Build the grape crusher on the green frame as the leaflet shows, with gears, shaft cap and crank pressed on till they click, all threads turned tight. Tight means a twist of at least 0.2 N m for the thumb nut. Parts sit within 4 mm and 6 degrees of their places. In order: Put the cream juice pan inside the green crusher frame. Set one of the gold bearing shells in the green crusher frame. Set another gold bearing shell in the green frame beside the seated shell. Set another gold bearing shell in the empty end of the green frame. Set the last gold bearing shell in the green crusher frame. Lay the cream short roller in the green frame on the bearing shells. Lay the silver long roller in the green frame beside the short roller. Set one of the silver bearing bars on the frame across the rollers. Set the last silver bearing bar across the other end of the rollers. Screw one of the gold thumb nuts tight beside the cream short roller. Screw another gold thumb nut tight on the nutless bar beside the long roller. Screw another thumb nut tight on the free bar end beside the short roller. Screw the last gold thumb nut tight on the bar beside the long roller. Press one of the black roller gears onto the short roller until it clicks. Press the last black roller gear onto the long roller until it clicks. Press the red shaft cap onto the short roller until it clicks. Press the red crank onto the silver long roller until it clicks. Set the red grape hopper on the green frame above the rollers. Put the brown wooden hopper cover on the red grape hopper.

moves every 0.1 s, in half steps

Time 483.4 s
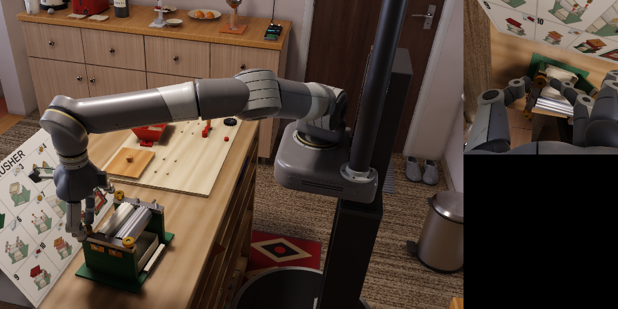C532 R419684457500600500493500600037t500469676i530622659m500529678r470625657e515607478

R500498500500396500500
R500498500500396500500e493478519
R500500500500394500500
R500500500500394500500
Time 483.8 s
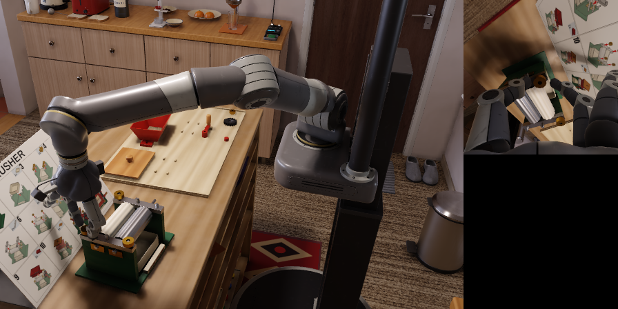C532 R419684456500600500422500562036t500469676i530622659m500529678r470625657e513602483

R498498499500394500500
R500500500500394500500e491486520
R500500500500396500500
R501500498500396500500
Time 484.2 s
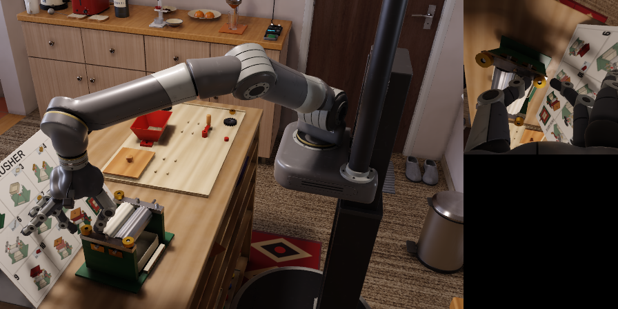C532 R418684456500600500401500485036t500469676i530622659m500529678r470625657e511598488

R500498500498394499500
R500500500500394500500
R500498500500394500500e492490518
R503498499500394500500
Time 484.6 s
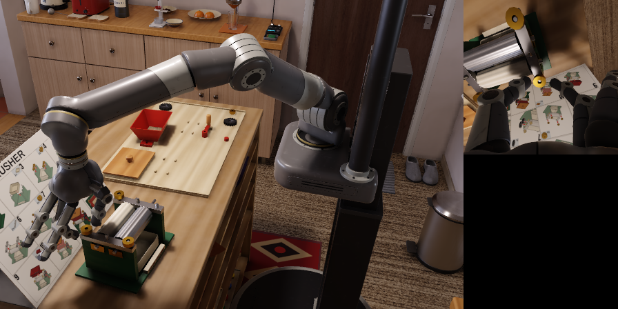C532 R418684456500600500444500417036t500469676i530622659m500529678r470625657e508595493

R503500499500394500500
R502500501500396500500
R499500502500396500500
R500500500500394500500e490498517
